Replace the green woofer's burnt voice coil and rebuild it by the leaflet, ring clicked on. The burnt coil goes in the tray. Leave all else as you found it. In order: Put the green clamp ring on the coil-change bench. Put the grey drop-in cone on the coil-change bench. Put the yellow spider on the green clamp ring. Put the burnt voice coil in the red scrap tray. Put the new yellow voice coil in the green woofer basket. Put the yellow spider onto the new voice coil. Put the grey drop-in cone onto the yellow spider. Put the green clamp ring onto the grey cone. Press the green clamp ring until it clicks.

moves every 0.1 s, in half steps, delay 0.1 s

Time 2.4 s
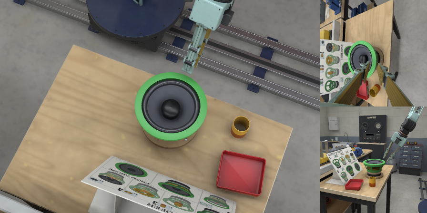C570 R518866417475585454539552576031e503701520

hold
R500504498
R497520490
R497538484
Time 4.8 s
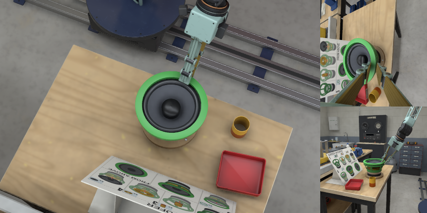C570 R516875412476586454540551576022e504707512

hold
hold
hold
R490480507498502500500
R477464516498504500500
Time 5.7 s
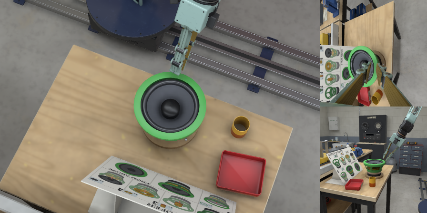C570 R503868420475586455543552574010e494698521

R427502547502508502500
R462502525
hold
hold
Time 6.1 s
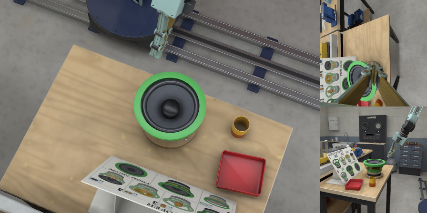C570 R491867428474586455546552572000e489695524

hold
R516498493500498500534
R535498482500496500500
R558502470500494502500
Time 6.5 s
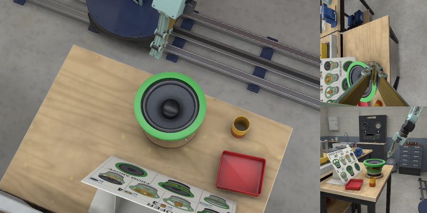C570 R493867427474586456546551573000e490696524

R574508463502494502500
R578512461500492502500
R572514463500492500500
R554514472500494500500
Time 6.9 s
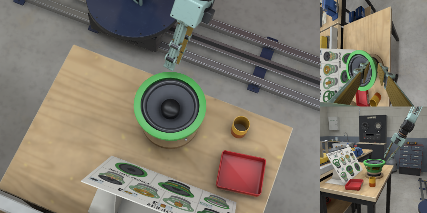C570 R507869420474586456542551575034e498700519

R537510481
R521506489498496498500
R512504493
hold
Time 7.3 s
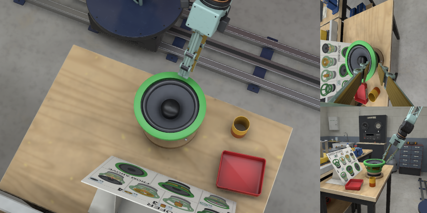C570 R516871416474586456540551576034e503704516

hold
hold
R496512494
R493524490500500498500
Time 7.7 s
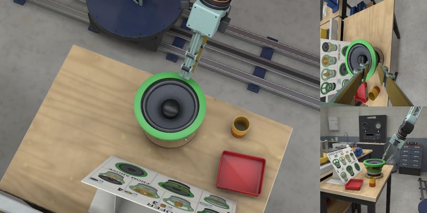C570 R516871415475586455539551576034e503705515

R493530486
R495524488
R498516494
R498510498
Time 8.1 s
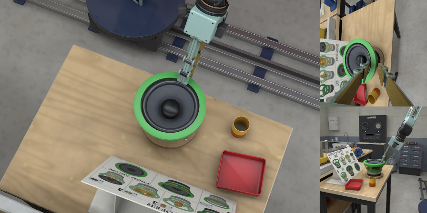C570 R515877413476586455540551576034e504707511

hold
hold
R500500500500500500466
hold
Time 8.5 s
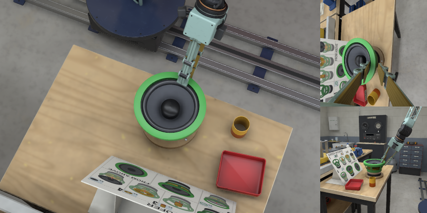C570 R515878413476586455540551576034e504708510

hold
hold
hold
R500504502500500500500
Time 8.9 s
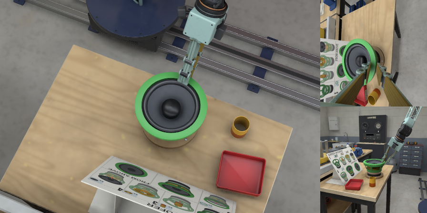C570 R515877412476586455540551576021e504708510

R500502502
R500498502
R500492502
R502486502
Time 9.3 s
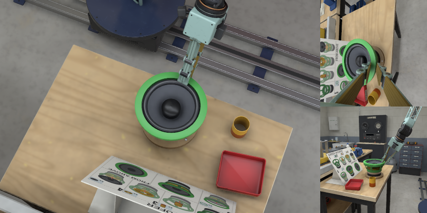C570 R514877413476586455540551576021e504707511

R502482502
R500484500
R500486498
R502490496498500500500
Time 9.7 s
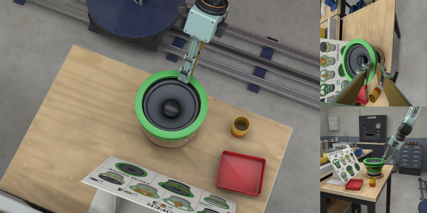C570 R515874413476586455540551577021e503706513

R504492494
R504496494496500500500
R502498498
hold
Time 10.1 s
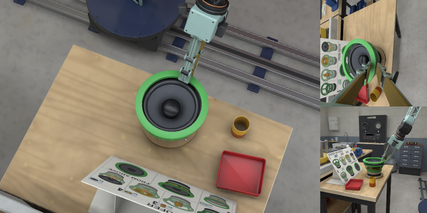C570 R515873412476586455540551576021e503706513

hold
R494488504
R483476511500502500500
R464474524500504500500
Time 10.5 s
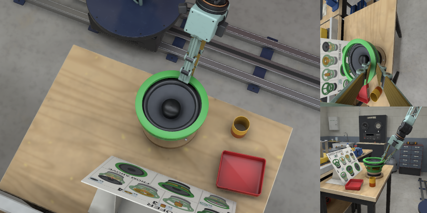C570 R514871412476585454540552576021e501704515

R444484538500506500500
R427492547500508502500
R418494556502508502500
R416498556502510502500
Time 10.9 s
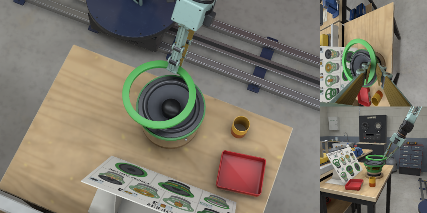C570 R504868419475585454543552574021e496699519

R414502556502510502500
R414502556502510504500
R414508556502510504500
R421526551500512504500
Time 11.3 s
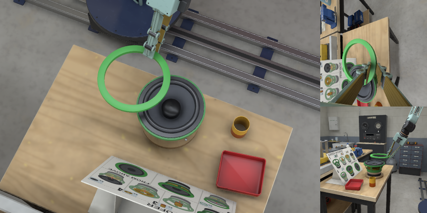C570 R484868433473586456547552571021e485693526

R431552545500512502500
R448576534502512504500
R462590525502512504500
R475598516500510502500
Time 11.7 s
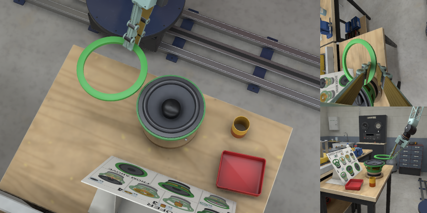C570 R471878441470586458552551568021e483696520

R483598511500508502500
R493594509500508500500
R496586504500508500500
R498568502
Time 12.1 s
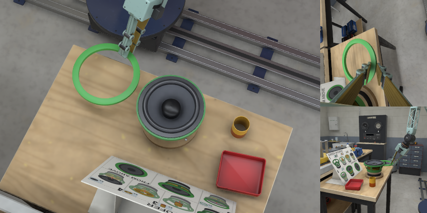C570 R467898444466586461556552565021e488711500

R500550502500502500500
R500534502
R500526500
hold
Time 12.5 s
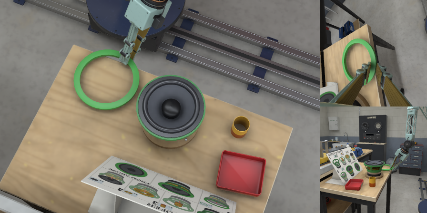C570 R467910444465585461558552563021e492721489

R500504500
hold
hold
R500500500500500500540
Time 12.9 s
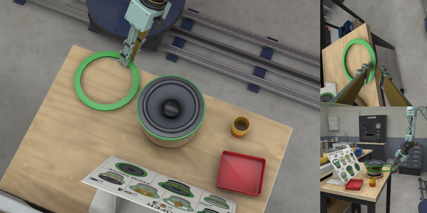C570 R467912444465586462558552563021e493723488

R500500500500500500540
R500500500500500500540
R500500500500500500539
hold
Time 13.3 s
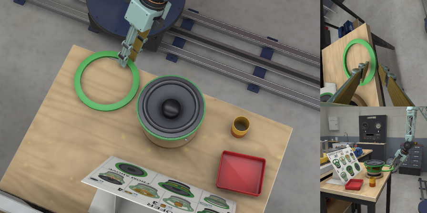C570 R467912444465586462558552563056e492722488

hold
R500496500
R500478500500498500500
R500456500502494502500
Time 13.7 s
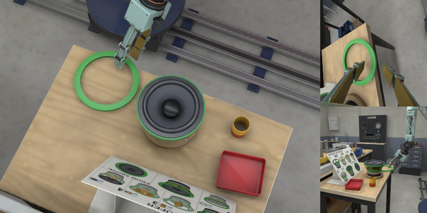C570 R467912444465586462558552563074e492722488

R502434498507484508500
R504422496509474511500
R506418494511470513500
R505420490511470513500
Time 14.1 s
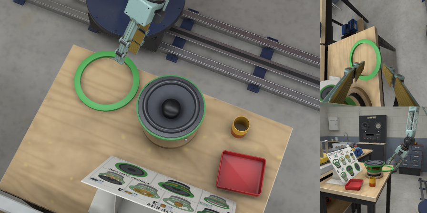C570 R467897444466585461545552573074e488708503

R509426483511470513500
R511430481511470515500
R514436477511470515500
R518442473511468513500
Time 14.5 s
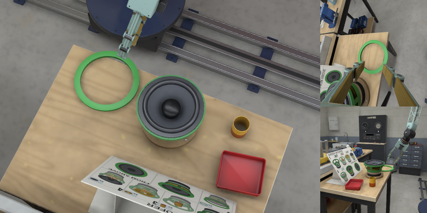C570 R469881440467585460521548585074e484699516

R520446469511468513500
R522448464509468513500
R525456460509470513500
R529460456509470513500
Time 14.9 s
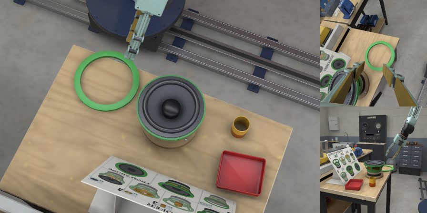C570 R473871434468585459500543590074e483695522

R533468448509468515500
R536472445509468515500
R540480439509468513500
R544484435509468511500
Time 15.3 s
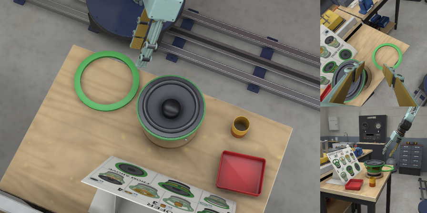C570 R480864424468585459475534591074e485695523

R545492429509468511500
R547496425509468513500
R549500423507466514500
R549502425507466512500
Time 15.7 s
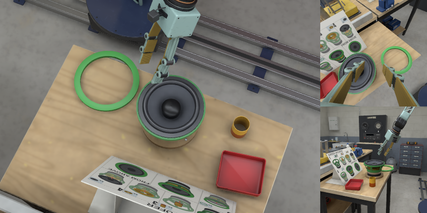C570 R490862409469586460452522585074e489700516

R545510431507468512500
R540520439507468512500
R533534450507468512500
R523544460505468512500
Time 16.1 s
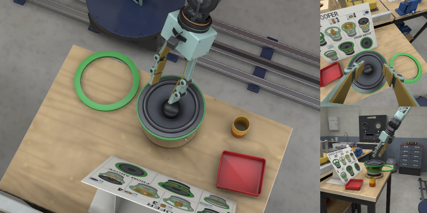C570 R500864395470587460432510572074e494707507

R514552473505470510500
R507556487505476508500
R500550496500486504500
R500540500
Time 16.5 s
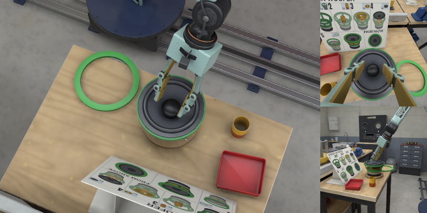C570 R503874389471587459418500557074e498715498

R498526502
R500516500
R500508500
hold
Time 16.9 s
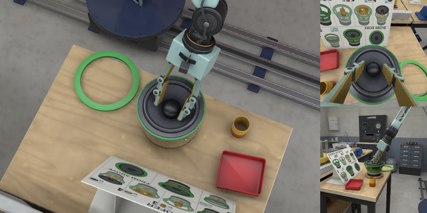C570 R503881389472586458417500555074e499718495

hold
hold
R500500500500500500460
R500500500500500500460
R500500500500500500460
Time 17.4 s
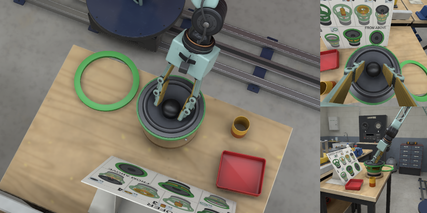C570 R503881389472586458417500555074e499718495

R500500500500500500460
R500500500500500500460
R500500500500500500490
R500488500500500500490
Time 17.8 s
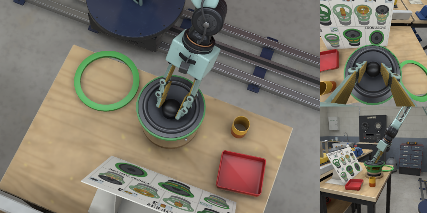C570 R503881389472586458417500555057e499718495

R500468500500500500490
R488444499
R466430494
R439436486502502500500
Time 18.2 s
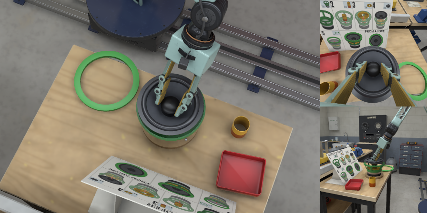C570 R502873388472586457416500555057e497715498

R414458480
R398480475
R394492475
R394496477
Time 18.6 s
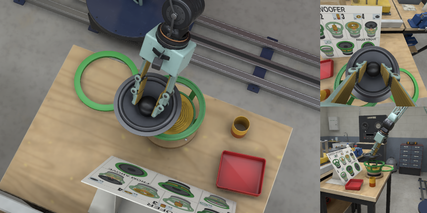C570 R483865384472587459417500556057e486709501

R394500477498502502500
R394500477
R394500475
R394506475498502502500
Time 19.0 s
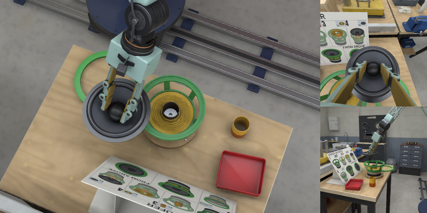C570 R457865378472587459417500556057e471710497

R396516477
R400528479498502502500
R404542478
R416560480498502502500
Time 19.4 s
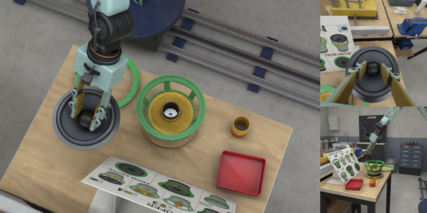C570 R438870374472587459418500557057e462712494

R429576483
R447590488498502502500
R463598492
R480596495
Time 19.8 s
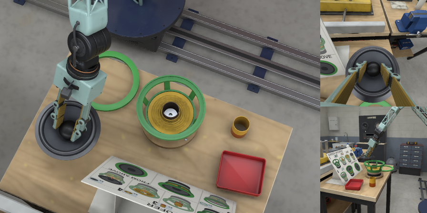C570 R424887371471587460418500558057e453722483

R490586499
R498566500
R502546500
R504524500500502500500
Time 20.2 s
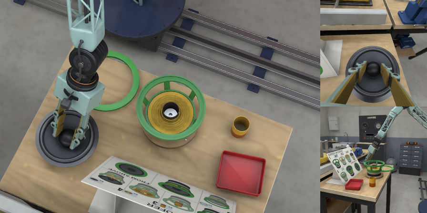C570 R422903371471587459418500558057e451733474

R502510500
hold
hold
hold
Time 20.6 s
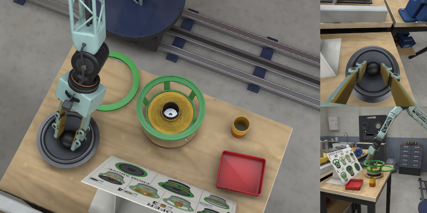C570 R422906370470587459419500559057e451735472

R500500500500500500516
hold
hold
hold
hold
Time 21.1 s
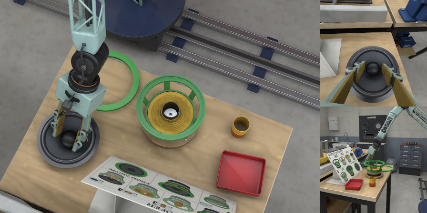C570 R422905370470586459419500559073e451735472

hold
R500488500
R500464500
R504434502
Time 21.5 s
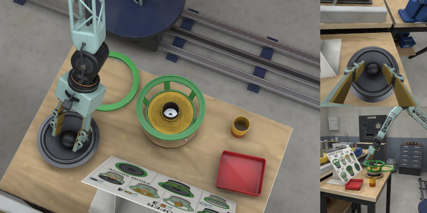C570 R422902370470586459419500559073e451733473

R510408503
R522400507502498498500
R541402509
R561416512
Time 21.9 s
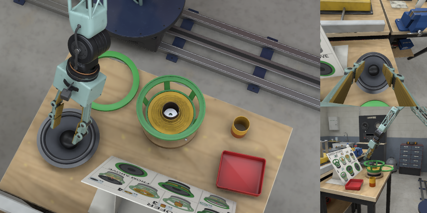C570 R426882372472587459418501558073e454721485

R581434517
R594452520504498500500
R602466523
R606480523
